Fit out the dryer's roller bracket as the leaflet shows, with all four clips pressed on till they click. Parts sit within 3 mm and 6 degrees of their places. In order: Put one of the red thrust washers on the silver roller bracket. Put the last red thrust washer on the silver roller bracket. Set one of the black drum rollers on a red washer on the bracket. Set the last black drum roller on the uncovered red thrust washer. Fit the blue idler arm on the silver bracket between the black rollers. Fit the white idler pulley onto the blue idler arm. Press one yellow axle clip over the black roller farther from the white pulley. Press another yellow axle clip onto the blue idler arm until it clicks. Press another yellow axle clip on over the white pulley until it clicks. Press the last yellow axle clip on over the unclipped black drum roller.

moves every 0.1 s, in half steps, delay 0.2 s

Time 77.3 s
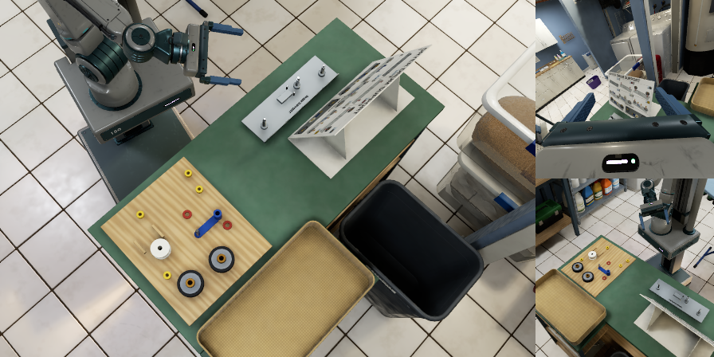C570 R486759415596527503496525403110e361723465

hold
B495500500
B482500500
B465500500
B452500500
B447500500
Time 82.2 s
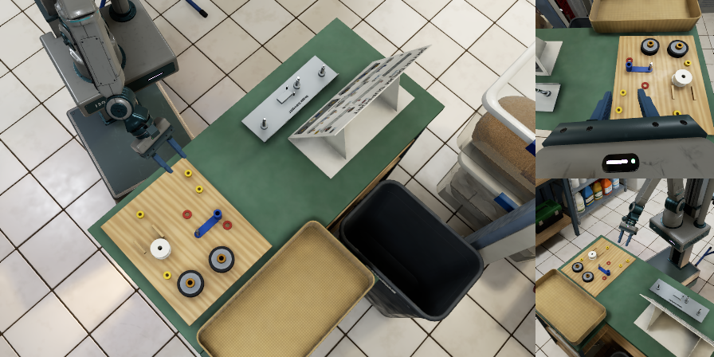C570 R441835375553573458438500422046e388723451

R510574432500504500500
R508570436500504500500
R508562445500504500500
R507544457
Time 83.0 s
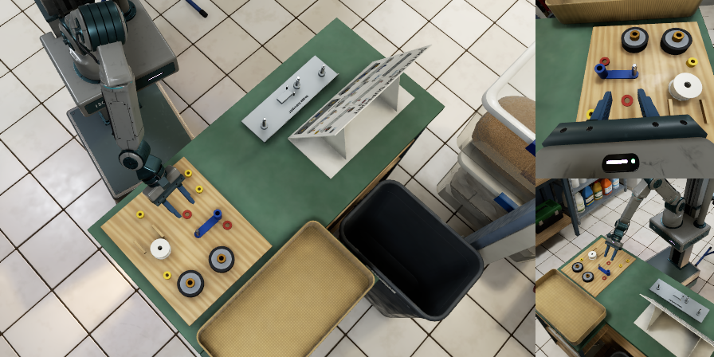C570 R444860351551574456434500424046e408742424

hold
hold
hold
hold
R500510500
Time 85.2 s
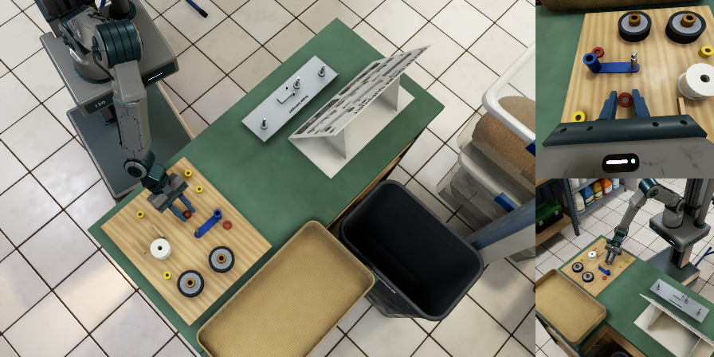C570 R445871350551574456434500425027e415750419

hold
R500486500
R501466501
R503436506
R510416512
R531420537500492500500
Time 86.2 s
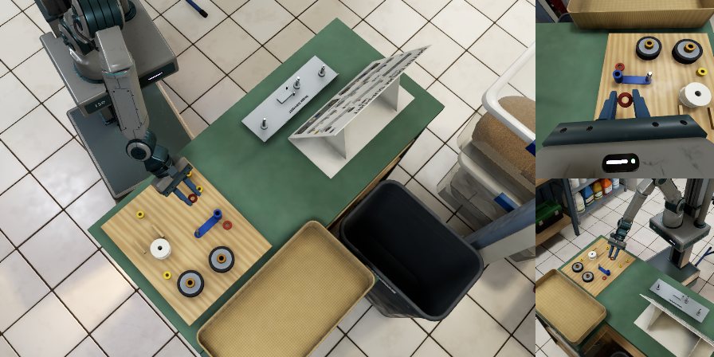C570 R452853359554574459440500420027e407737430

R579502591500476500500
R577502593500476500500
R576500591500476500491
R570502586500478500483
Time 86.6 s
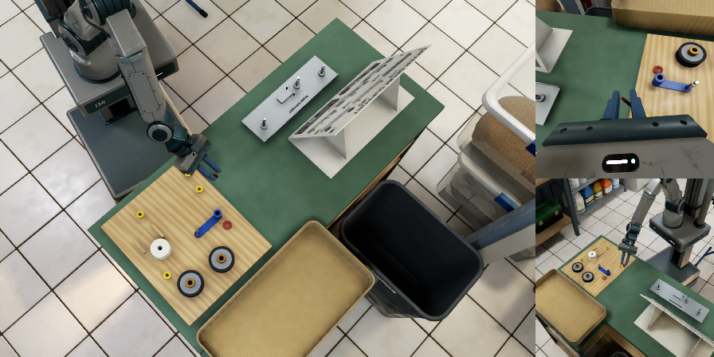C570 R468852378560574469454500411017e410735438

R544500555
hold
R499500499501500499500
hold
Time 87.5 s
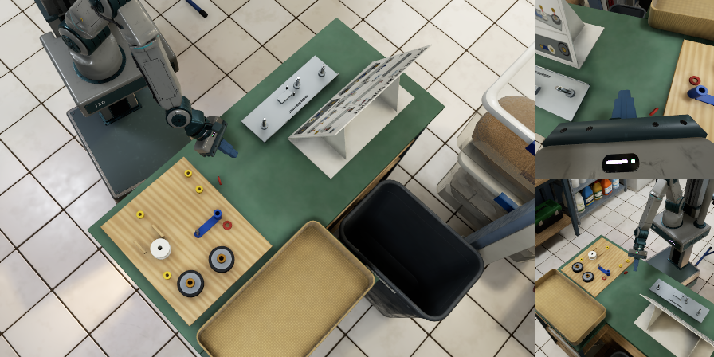C570 R480853392564574477466500406000e413735443

hold
R486492500
R469484498500500500540
R438476496500500500540
R412474497500502500540
R394472496500502500516
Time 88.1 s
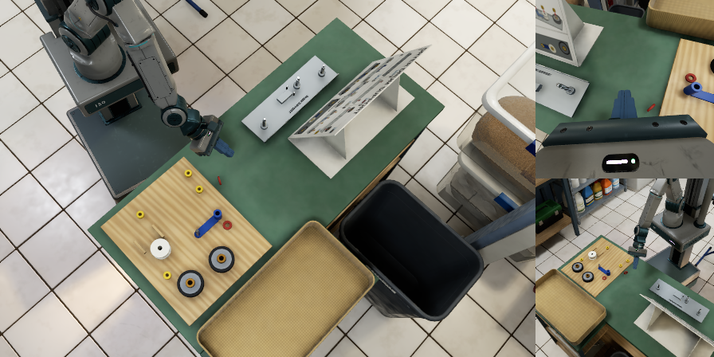C570 R476850392564574477465500406015e411733444

R388470496
R390472494500502503500
R397474496
R422480498
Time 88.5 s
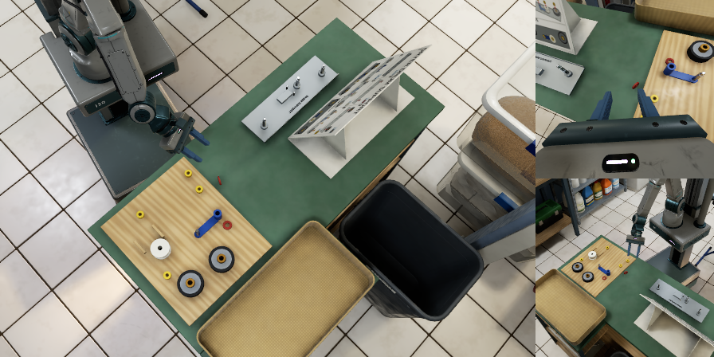C570 R454845391563573476464500407046e398727446

R449488498
R476496499
hold
hold
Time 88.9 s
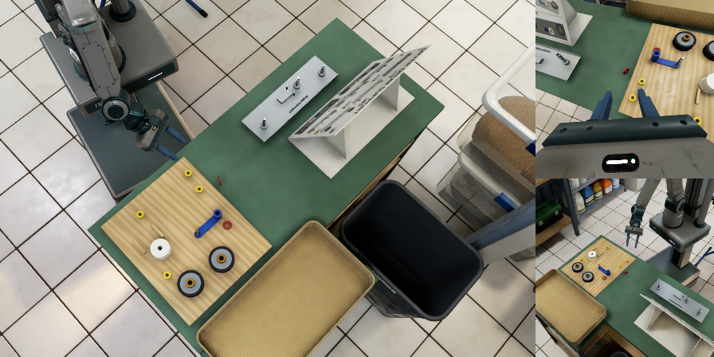C570 R440841390562574475464500407046e388723450

hold
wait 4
R511510497
R525522494
R549542489500502497500
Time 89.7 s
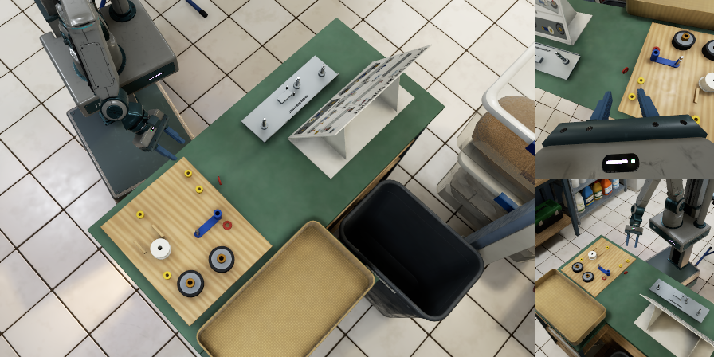C570 R439841390562574475464500407046e387723451

R567558484500504497500
R580570482500504497500
R582574481498502496500
R570566484497502497500
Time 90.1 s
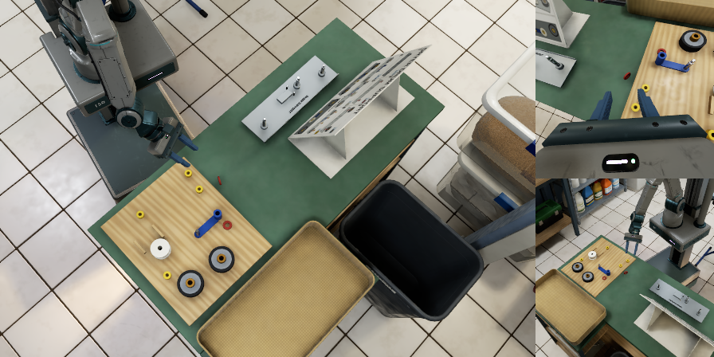C570 R450850388563574475462500407046e397728443

R555554489497502497500
R540542496499502499500
R527536501
R521530504
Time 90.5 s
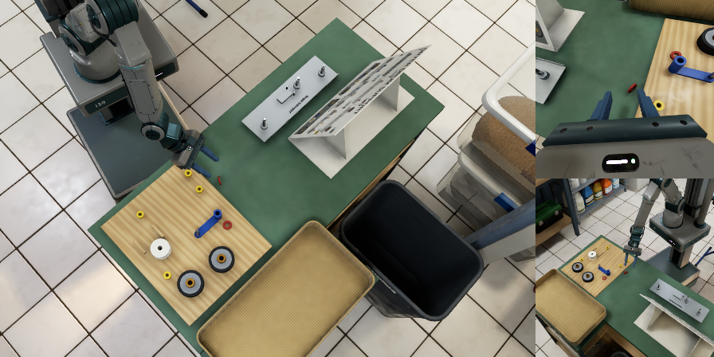C570 R464863385564572473461500408046e413739434

R517522505
R519510507
R519502507
R517500505
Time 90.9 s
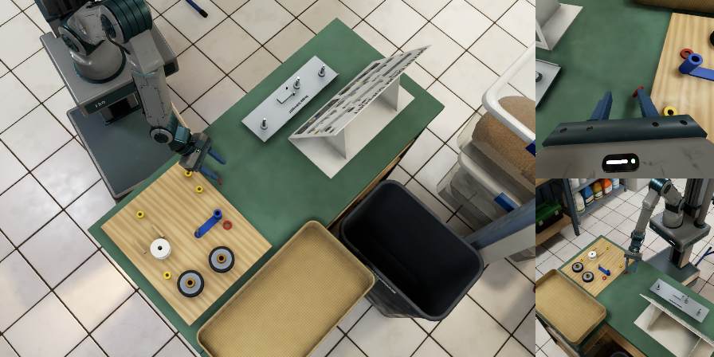C570 R468869386564572473461500408046e420744432

R516500504
hold
hold
hold
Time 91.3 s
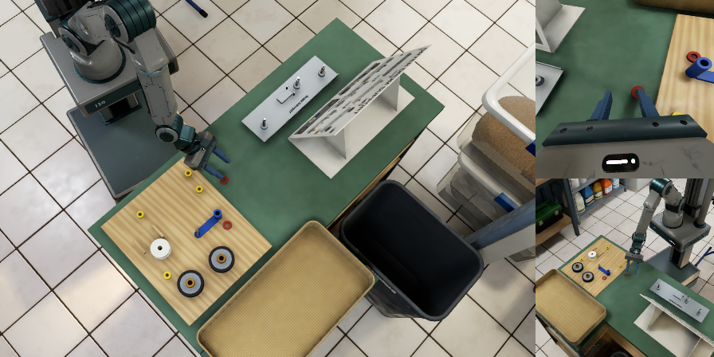C570 R472869387564572473461500408046e422745433

hold
hold
R500490500
R498480496500500500492
R495472479501504501500
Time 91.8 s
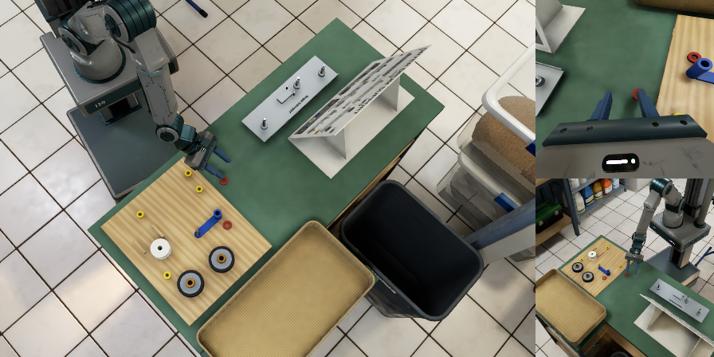C570 R472869387564572473461500408046e422745434

R493474463502506504500
R495482462502506504500
R496492472502504504500
R498498484
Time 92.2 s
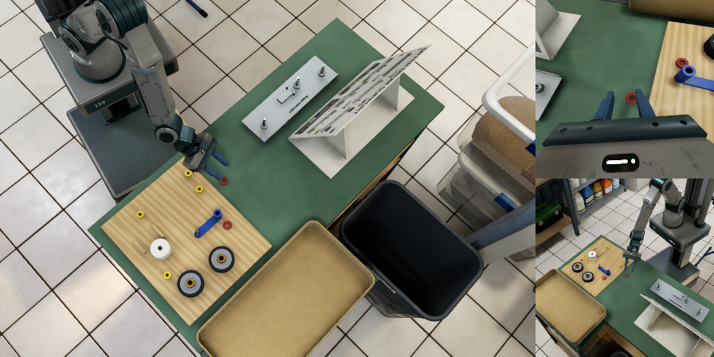C570 R471864382562573471458500409038e418742434

hold
hold
hold
hold
hold
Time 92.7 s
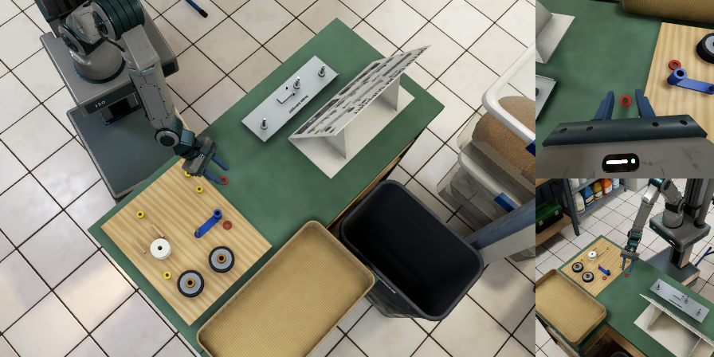C570 R471863379560574471457500410038e416741433

hold
R500510500
R503520500
R504536498
R507542498
R504540498
R504528498
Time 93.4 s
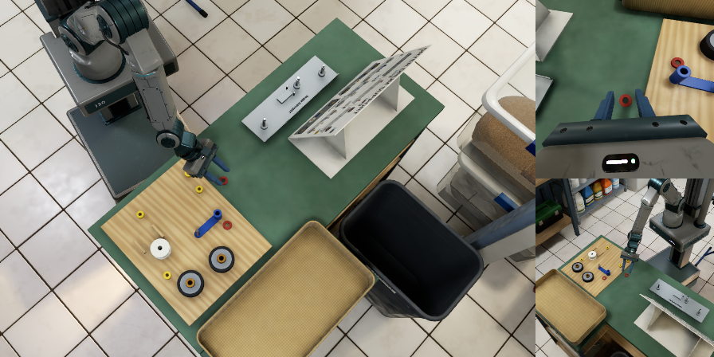C570 R471867379560574471457500410038e419744431

R501514499
R500506500
hold
hold
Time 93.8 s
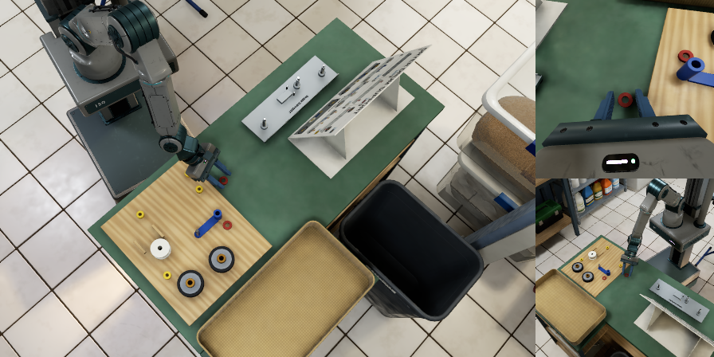C570 R472874379560574471457500410038e424749429

R500500500501500499462
hold
hold
hold
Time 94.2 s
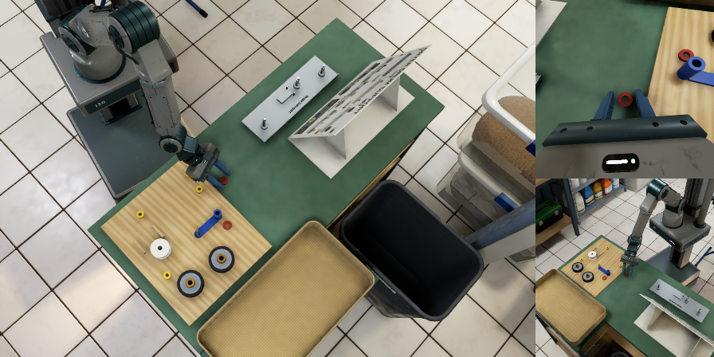C570 R472874379561574471457500410037e424749429

hold
hold
R500486500
R500466500
R499434501
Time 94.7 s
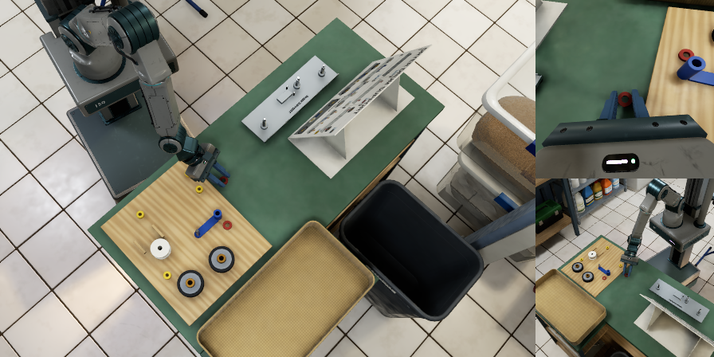C570 R472874379561574472457500410025e423749429

R504414507
R522414529499494501500
R544430555500486500500
R561460578500480500500
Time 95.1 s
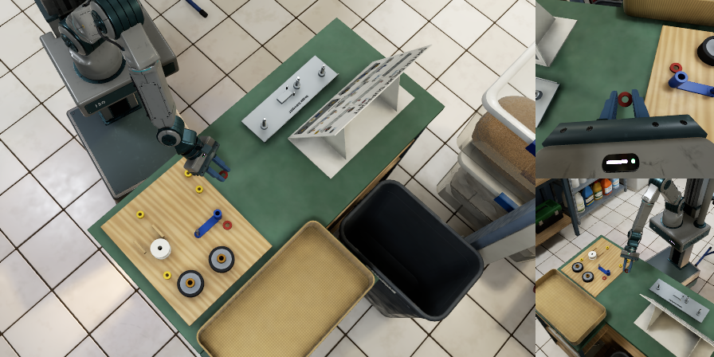C570 R473860380561574471457500410025e416741433

R570484589500478500500
R575498593500476500500
R575500593500476500500
R573500591500476500500
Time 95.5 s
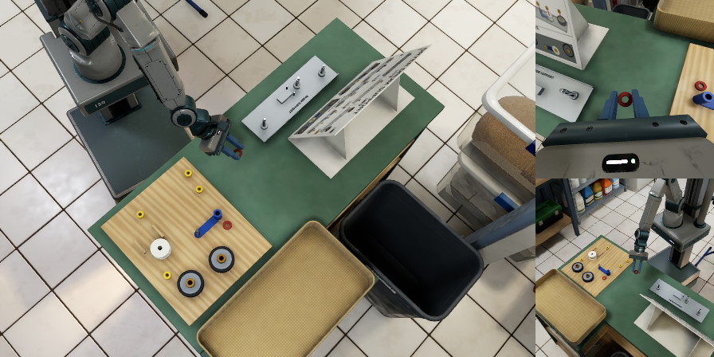C570 R485852396564574480470500405025e412735441

R573500592500476500500
R573500594500478500500
R573500594501478499500
R572500593501476499500
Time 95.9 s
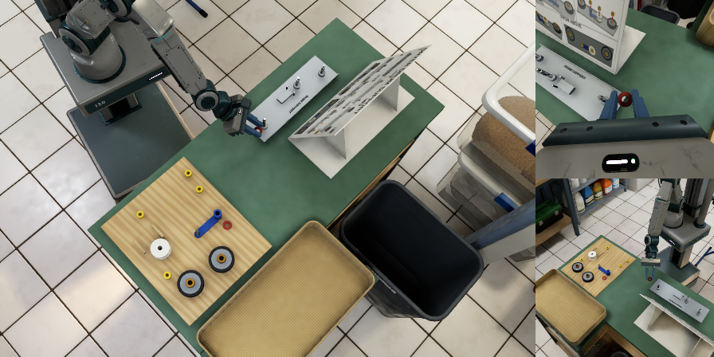C570 R500853415566574491487500401025e418736446

R572500593500476500500
R572500593500476500500
R572500593500478500500
R570500592500478500500
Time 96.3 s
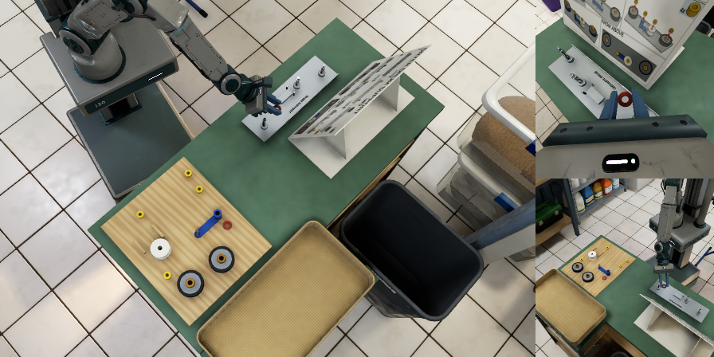C570 R515853434567574502503500400025e423739449

R569500590500478500500
R559500578501480499500
R548498560501484499500e522532471
R541498550501486499500e527518521
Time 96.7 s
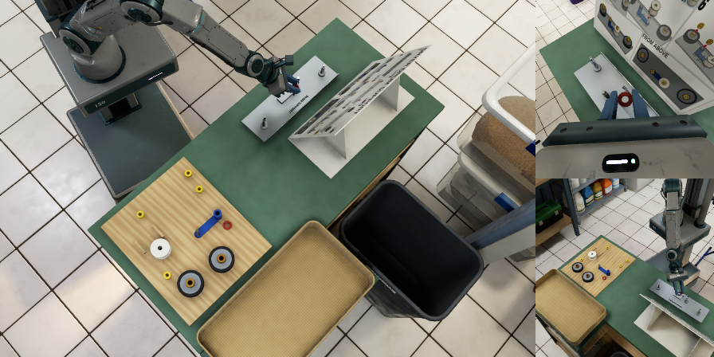C570 R530853453566575512519500402025e430744447

R545498560500486500500
R556498575500482500500
R551498571500484500500
R538500550500488500500
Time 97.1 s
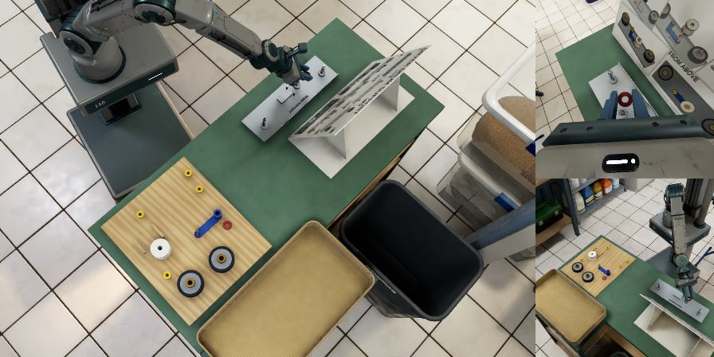C570 R539853465564574520529500404025e436749450

R522500526
hold
R501498501500498500500
hold
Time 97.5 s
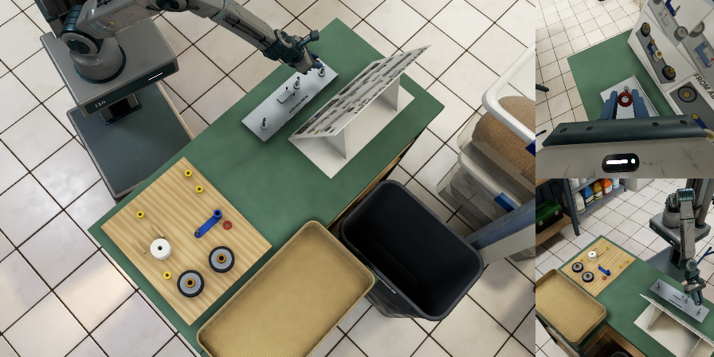C570 R547853474562574525536500407025e442752461

hold
hold
hold
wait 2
R513504504
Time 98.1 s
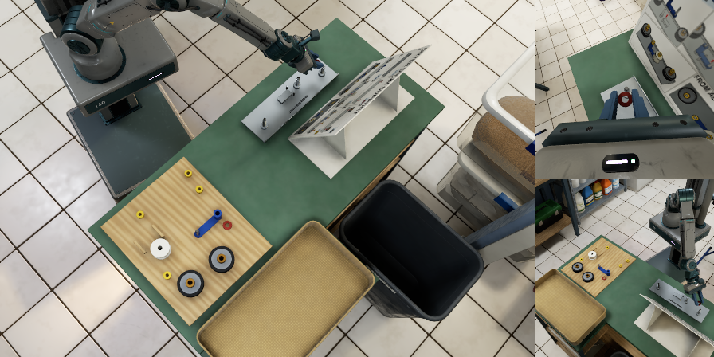C570 R547853474562574525537500407025e442752462

R528510508
R534516510
R530516509
R518518504
R509520503
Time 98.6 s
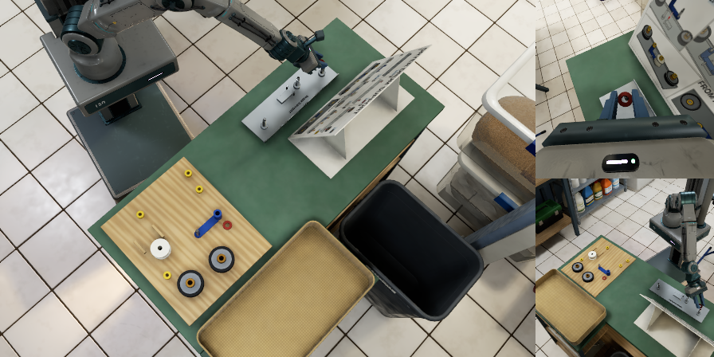C570 R551855475562575525537500407025e445756464

R503520500
R500516500
R499514499
R499512499
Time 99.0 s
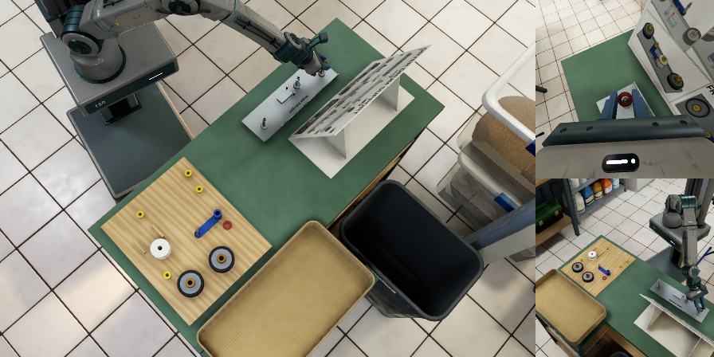C570 R554859476562574525537500407025e448760464

R500506500
hold
hold
hold
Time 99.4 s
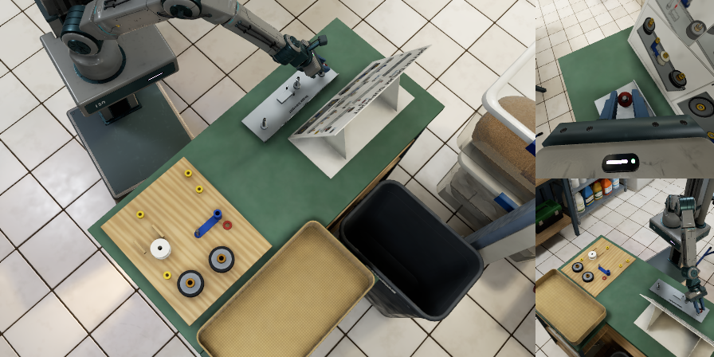C570 R554861476562574525537500407025e449761463

R499510499
R499520499
R500532500
R500534500
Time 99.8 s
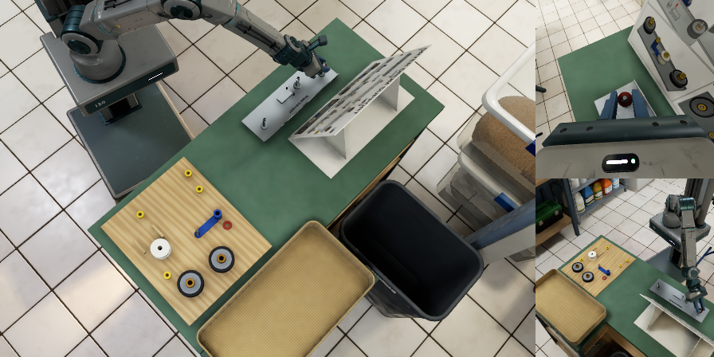C570 R553863476562574525537500407025e449761463

R500528500
R500516500
R500508500
R500502500499500499517
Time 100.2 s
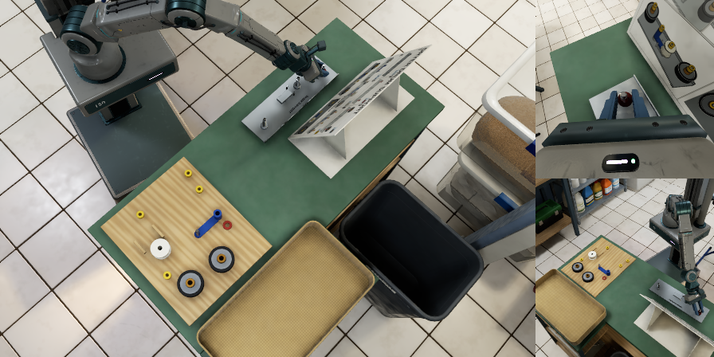C570 R554869476562574525537500407025e451765459

hold
hold
hold
hold
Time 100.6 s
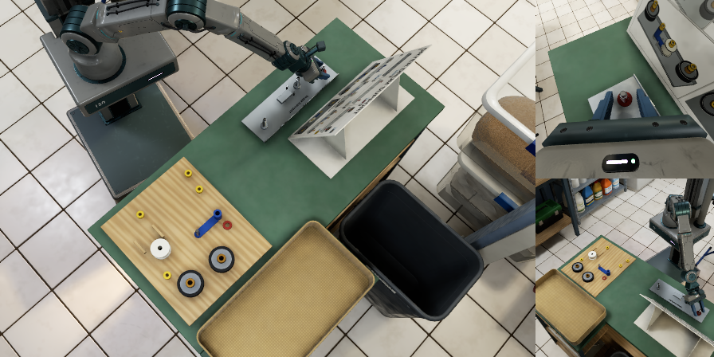C570 R554869476562574524537499407042e451766458

hold
R500486500
R499468499500500500504
R493440490
R485424478501502501500
R470432450501512499500
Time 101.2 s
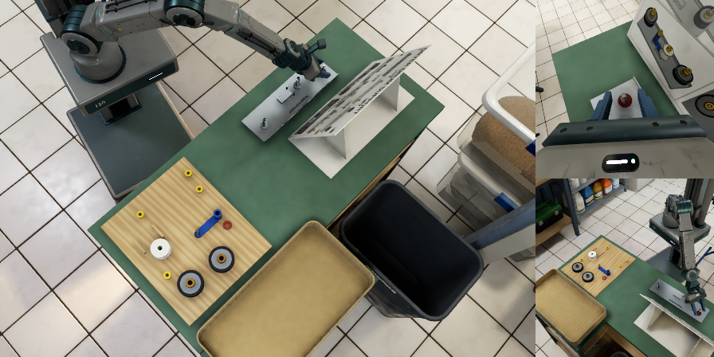C570 R554865476562574524537499407046e451764459

R454458423501522499500
R445482404500526500500
R445494401499524499500
R450500414499520499500e457484420
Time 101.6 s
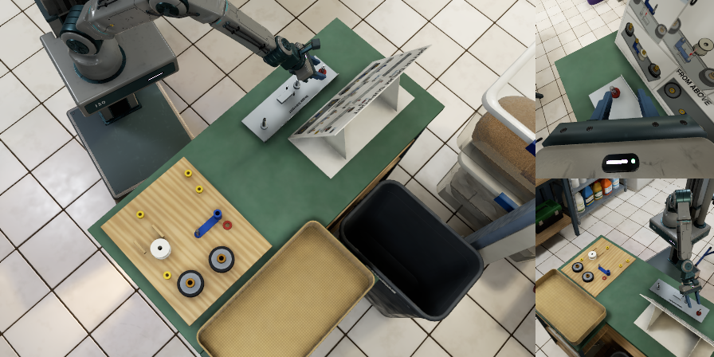C570 R547853464565573518527500404046e442754458

R456502425500518500500e468484456
R460502437500514500500e482478508
R456502428500518500500
R448500409500522497500
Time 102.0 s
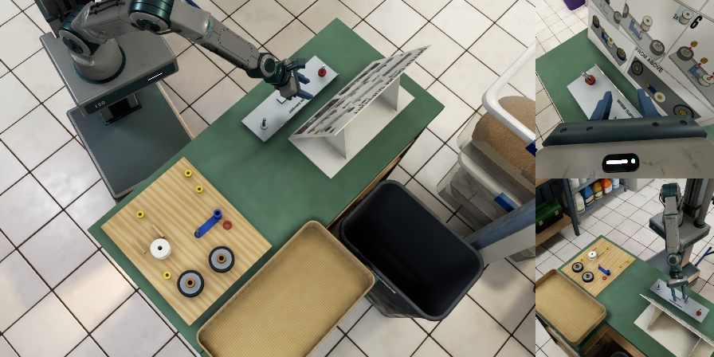C570 R537853447568573509513500401046e434749444

R441498400500524497500
R441500400499524499500
R442500398500524500500
R441502400500524500500
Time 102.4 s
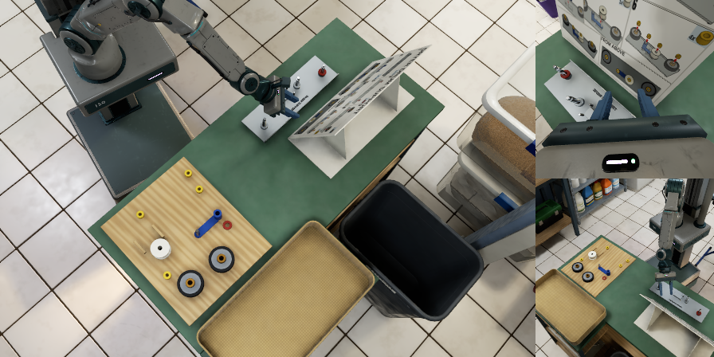C570 R526853429569572498498499400046e431744449

R441500400500524500500
R441500402499524499500
R441500400499524499500
R441500400499524499500
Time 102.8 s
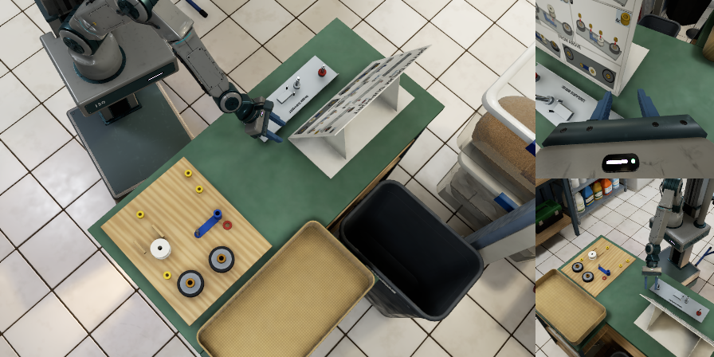C570 R514853408568572487481499402046e427742447

R439500398501524499500
R441500400501524499500
R441500400499524499500
R439498401499524499500
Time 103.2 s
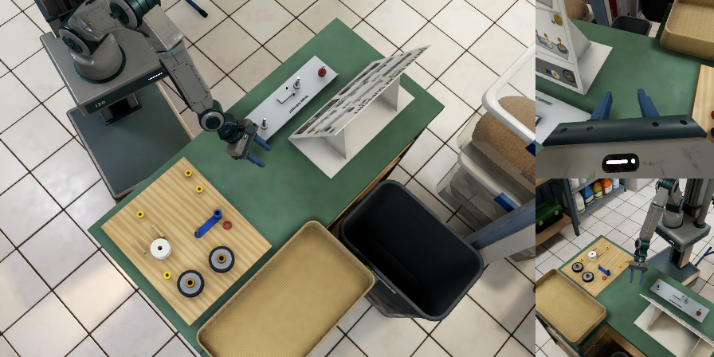C570 R501853387566571475465500406046e424742442

R438498400499524499500
R438500400500524500500
R439504401500524500500
R441510402500524497500
